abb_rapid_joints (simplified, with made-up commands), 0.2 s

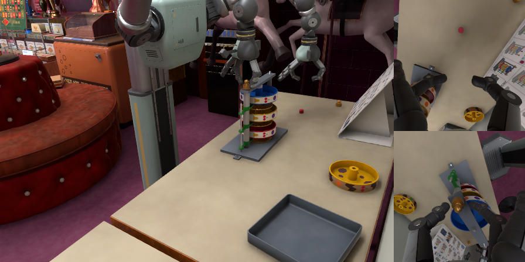R joints 133 31 -122 117 -64 29 16, 469 -137 1061, -1 5 -100, -92 38 3, 37, tips 0 -29 145, 23 102 129, 0 27 146, -23 103 129. L joints 119 32 -126 97 -67 22 -9, 564 214 982, 0 0 -100, 94 34 0, 43, tips 0 31 129, 23 -102 129, 0 -30 131, -23 -103 129. Torso joints 729. Base. Camera 942 -1075 1385, -54 73 -43, 82 57 -6
T_ROB_R: MoveAbsJ [132.9,30.8,-121.9,116.5,-63.8,29.4,15.5], v10, fine, tool0;
T_ROB_R: g_MoveTo 37.4;
T_ROB_R: Set_thumb [0.0,-28.5,145.0];
T_ROB_R: Set_index [23.0,102.4,128.9];
T_ROB_R: Set_middle [0.0,26.6,146.3];
T_ROB_R: Set_ring [-23.0,102.6,129.2];
T_ROB_L: MoveAbsJ [119.0,31.6,-126.2,96.7,-66.9,21.7,-8.5], v10, fine, tool0;
T_ROB_L: g_MoveTo 43.4;
T_ROB_L: Set_thumb [0.0,31.4,128.9];
T_ROB_L: Set_index [23.0,-102.4,129.2];
T_ROB_L: Set_middle [0.0,-29.8,130.7];
T_ROB_L: Set_ring [-23.0,-102.8,129.1];
Set_torso [729.5];
Set_base [0.0,0.0,0.0];

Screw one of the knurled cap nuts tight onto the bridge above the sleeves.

T_ROB_R: MoveAbsJ [135.2,29.6,-124.7,116.7,-61.1,30.4,-11.2], v60, fine, tool0;
T_ROB_R: g_MoveTo 36.9;
T_ROB_R: Set_thumb [0.0,-28.2,145.0];
T_ROB_R: Set_index [23.0,102.5,128.8];
T_ROB_R: Set_middle [0.0,26.4,146.4];
T_ROB_R: Set_ring [-23.0,102.8,128.9];
T_ROB_L: MoveAbsJ [119.1,31.6,-126.2,96.7,-67.0,21.8,-8.5], v10, fine, tool0;
T_ROB_L: Set_thumb [0.0,31.2,128.9];
T_ROB_L: Set_index [23.0,-101.9,129.4];
T_ROB_L: Set_middle [0.0,-29.6,130.7];
T_ROB_L: Set_ring [-23.0,-102.8,129.2];
Set_torso [728.1];
